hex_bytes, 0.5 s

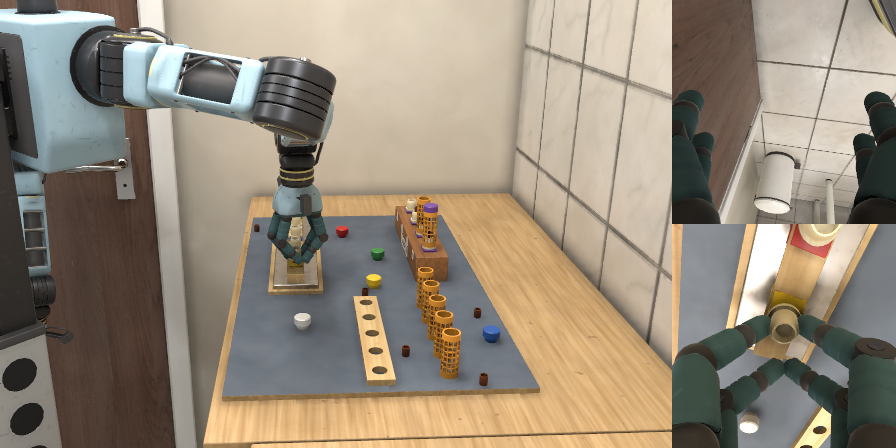R -67 493 1214, 0 100 1, 92 -1 38, 15, tips 19 -15 131, 19 16 131, -19 7 128, -19 -7 128. L -712 877 1454, -29 95 11, 7 14 -99, 112, tips 19 66 131, 19 -66 131, -19 -66 131, -19 66 131. Base. Camera 1463, 0 34 94, 100 0 0

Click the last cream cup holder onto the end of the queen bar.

7FA7F5890800800800FFF7FF81E7F38007C57EC8007C47EC80083B7EC7F77FF806800800800000800800800800800800800800800800800800800800800
